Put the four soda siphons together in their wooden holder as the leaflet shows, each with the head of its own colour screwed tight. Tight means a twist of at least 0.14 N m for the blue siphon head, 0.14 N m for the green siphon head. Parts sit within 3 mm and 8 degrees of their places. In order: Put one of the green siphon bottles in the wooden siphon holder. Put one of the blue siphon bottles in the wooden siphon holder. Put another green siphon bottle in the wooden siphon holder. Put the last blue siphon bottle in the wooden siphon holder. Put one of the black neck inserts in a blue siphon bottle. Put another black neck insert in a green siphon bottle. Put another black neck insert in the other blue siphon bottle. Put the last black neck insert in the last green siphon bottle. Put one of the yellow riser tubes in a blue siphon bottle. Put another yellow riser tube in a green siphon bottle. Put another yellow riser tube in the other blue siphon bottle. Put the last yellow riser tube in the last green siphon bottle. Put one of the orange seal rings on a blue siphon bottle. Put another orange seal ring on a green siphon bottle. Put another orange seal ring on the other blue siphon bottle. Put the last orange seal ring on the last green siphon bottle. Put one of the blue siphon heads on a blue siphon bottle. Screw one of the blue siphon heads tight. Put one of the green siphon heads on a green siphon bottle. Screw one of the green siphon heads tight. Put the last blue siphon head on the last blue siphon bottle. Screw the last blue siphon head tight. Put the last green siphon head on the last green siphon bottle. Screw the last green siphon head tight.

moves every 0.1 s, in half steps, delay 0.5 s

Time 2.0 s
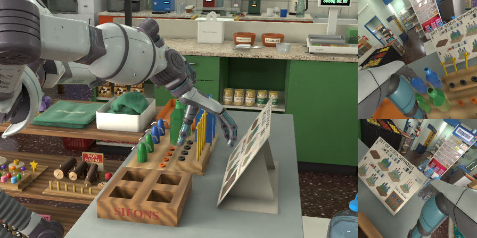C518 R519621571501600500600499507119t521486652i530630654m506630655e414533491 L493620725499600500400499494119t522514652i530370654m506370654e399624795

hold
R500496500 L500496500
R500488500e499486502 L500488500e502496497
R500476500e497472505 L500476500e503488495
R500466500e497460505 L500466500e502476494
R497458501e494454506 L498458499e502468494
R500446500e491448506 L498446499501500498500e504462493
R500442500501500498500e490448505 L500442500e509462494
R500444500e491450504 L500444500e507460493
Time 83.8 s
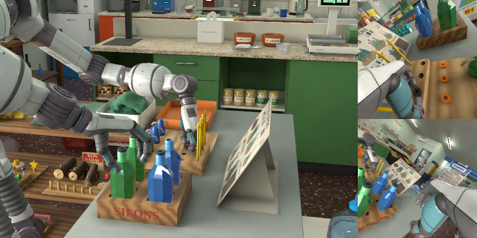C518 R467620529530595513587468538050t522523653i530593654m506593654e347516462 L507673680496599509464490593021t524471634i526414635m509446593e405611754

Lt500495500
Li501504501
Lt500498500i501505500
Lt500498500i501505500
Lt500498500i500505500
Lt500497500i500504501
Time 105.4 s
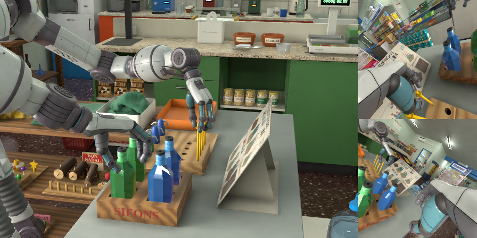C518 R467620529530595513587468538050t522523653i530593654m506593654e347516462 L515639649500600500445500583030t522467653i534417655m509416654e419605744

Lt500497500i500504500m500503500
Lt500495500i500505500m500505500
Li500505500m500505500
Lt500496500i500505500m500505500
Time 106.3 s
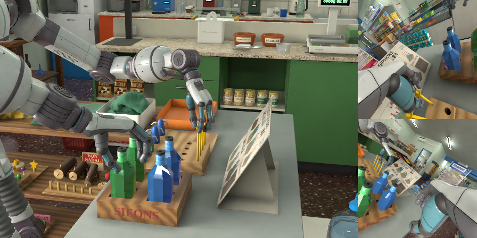C518 R467620529530595513587468538050t522523653i530593654m506593654e347516462 L515639649500600500445500583021t522463653i534422655m509421654e419606744

Lt500497499i499503499m500500499
Lt500493499i499504499m500500499
hold
L500490500
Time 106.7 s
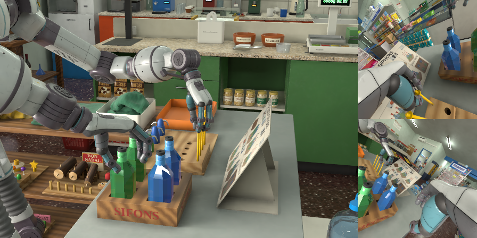C518 R467620529530595513587468538050t522523653i530593654m506593654e347516462 L515639649500600500445500583012t522459653i534427655m509427655e419606744

L500470500t501496499
L500450500
L500438500
L497424493
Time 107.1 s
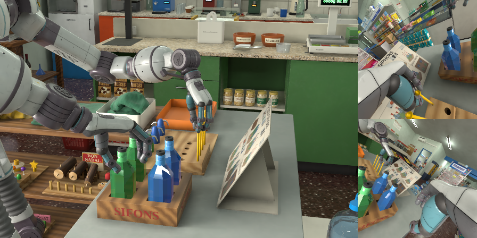C518 R467620529530595513587468538050t522523653i530593654m506593654e347516462 L515639649500600500445500583011t521460653i534428655m509429654e419606744

L494408484
L487398465
L478402445
L471412430
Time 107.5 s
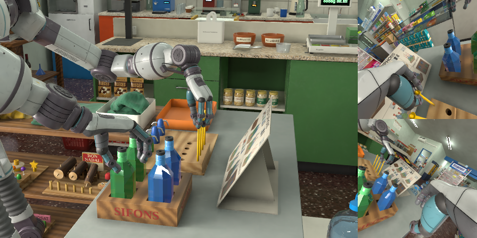C518 R467620529530595513587468538050t522523653i530593654m506593654e347516462 L515634649500600500445500583010t521459654i534428655m509428654e420604744

L468420420500500500500
L467426415
L466430412
L464434408e543468444
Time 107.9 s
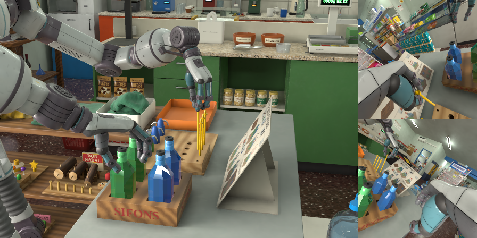C518 R467620529530595513587468538050t522523653i530593654m506593654e347516462 L514616646500600500445500583010t521459653i534428655m509428654e425597744

L462440407
L462446404
L459452400498502499500
L459458398
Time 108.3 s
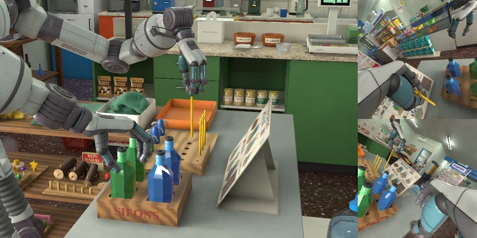C518 R467620529530595513587468538050t522523653i530593654m506593654e347516462 L508598630500600500445500583010t521459653i534428655m509428654e434592735

L458466395
L457478392
L457486392
L462502404498500499500
